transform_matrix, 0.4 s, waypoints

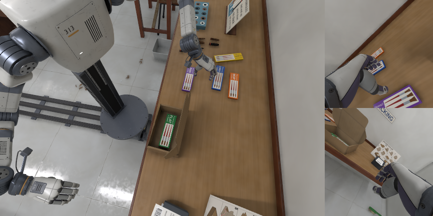R 390 -456 974, 30 16 -94, 84 43 34, 21, tips 15 29 124, 21 64 126, 4 64 126, -13 65 122, -27 67 109. L 507 338 913, 0 0 -100, -93 -36 0, 70, tips 15 -4 125, 21 -89 126, 4 -89 125, -13 -90 122, -27 -89 109. Base. Camera 682 -225 1676, -28 32 -90, 79 61 -3
right matrix: -0.453 0.838 0.303 0.390 0.891 0.425 0.157 -0.456 0.003 0.342 -0.940 0.974; gripper: 0.021; thumb: 0.015 0.029 0.124; index: 0.021 0.064 0.126; middle: 0.004 0.064 0.126; ring: -0.013 0.065 0.122; little: -0.027 0.067 0.109
left matrix: 0.357 -0.934 0.002 0.507 -0.934 -0.357 0.001 0.338 -0.001 -0.002 -1.000 0.913; gripper: 0.070; thumb: 0.015 -0.004 0.125; index: 0.021 -0.089 0.126; middle: 0.004 -0.089 0.125; ring: -0.013 -0.090 0.122; little: -0.027 -0.089 0.109
base: 0.000 0.000 0.000

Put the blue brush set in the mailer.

right matrix: -0.453 0.838 0.303 0.390 0.891 0.425 0.157 -0.456 0.003 0.341 -0.940 0.974; middle: 0.004 0.065 0.126; ring: -0.012 0.064 0.122
left matrix: 0.358 -0.934 0.012 0.559 -0.934 -0.358 0.008 0.441 -0.003 -0.014 -1.000 0.886; thumb: 0.015 -0.005 0.125; index: 0.021 -0.088 0.126; little: -0.027 -0.092 0.109
